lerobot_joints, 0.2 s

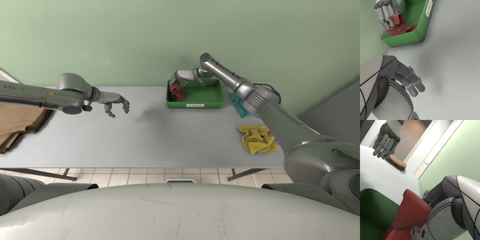R joints 59 25 -47 60 118 -55 -71, 722 38 884, 2 50 -87, 3 86 50, 11, tips 17 39 133, 25 66 135, 6 66 135, -11 62 132. L joints 91 86 -126 129 60 -20 24, 502 323 903, -9 10 -99, -63 76 14, 50, tips 13 -18 134, 25 -84 135, 7 -84 135, -12 -84 132. Torso joints 740. Base. Head 0 57. Camera 126 2 1425, 54 0 -84, 0 -100 0
{"right_j1.pos": 58.7, "right_j2.pos": 24.6, "right_j3.pos": -47.3, "right_j4.pos": 60.4, "right_j5.pos": 117.8, "right_j6.pos": -55.0, "right_j7.pos": -70.8, "right_grip.pos": 10, "right_thumb_x.pos": 16.8, "right_thumb_y.pos": 39.4, "right_thumb_z.pos": 133.0, "right_index_x.pos": 25.2, "right_index_y.pos": 66.3, "right_index_z.pos": 134.8, "right_middle_x.pos": 6.1, "right_middle_y.pos": 66.3, "right_middle_z.pos": 135.5, "right_ring_x.pos": -11.2, "right_ring_y.pos": 62.4, "right_ring_z.pos": 132.1, "left_j1.pos": 90.8, "left_j2.pos": 85.8, "left_j3.pos": -125.7, "left_j4.pos": 129.3, "left_j5.pos": 60.1, "left_j6.pos": -19.8, "left_j7.pos": 23.9, "left_grip.pos": 48, "left_thumb_x.pos": 13.3, "left_thumb_y.pos": -17.9, "left_thumb_z.pos": 133.6, "left_index_x.pos": 24.5, "left_index_y.pos": -83.8, "left_index_z.pos": 135.2, "left_middle_x.pos": 6.5, "left_middle_y.pos": -84.0, "left_middle_z.pos": 135.3, "left_ring_x.pos": -11.6, "left_ring_y.pos": -84.5, "left_ring_z.pos": 131.6, "t1.pos": 739.9, "forward.pos": 0.0, "left.pos": 0.0, "turn_left.pos": 0.0, "pan.pos": 0.0, "tilt.pos": 57.2}

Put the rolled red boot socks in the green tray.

{"right_j1.pos": 58.4, "right_j2.pos": 23.8, "right_j3.pos": -46.3, "right_j4.pos": 58.8, "right_j5.pos": 118.4, "right_j6.pos": -56.0, "right_j7.pos": -72.6, "right_grip.pos": 0, "right_thumb_x.pos": 16.7, "right_thumb_y.pos": 47.7, "right_thumb_z.pos": 130.3, "right_index_x.pos": 24.4, "right_index_y.pos": 59.9, "right_index_z.pos": 132.8, "right_middle_x.pos": 6.0, "right_middle_y.pos": 63.0, "right_middle_z.pos": 134.0, "right_ring_x.pos": -11.2, "right_ring_y.pos": 61.8, "right_ring_z.pos": 131.3, "left_j1.pos": 90.8, "left_j2.pos": 85.8, "left_j3.pos": -125.7, "left_j4.pos": 129.3, "left_j5.pos": 60.1, "left_j6.pos": -19.8, "left_j7.pos": 23.9, "left_grip.pos": 48, "left_thumb_x.pos": 12.8, "left_thumb_y.pos": -18.0, "left_thumb_z.pos": 133.5, "left_index_x.pos": 24.5, "left_index_y.pos": -83.9, "left_index_z.pos": 135.2, "left_middle_x.pos": 6.5, "left_middle_y.pos": -83.9, "left_middle_z.pos": 135.9, "left_ring_x.pos": -11.6, "left_ring_y.pos": -84.7, "left_ring_z.pos": 131.6, "t1.pos": 739.9, "forward.pos": 0.1, "left.pos": 0.1, "turn_left.pos": 0.0, "pan.pos": 0.1, "tilt.pos": 57.2}
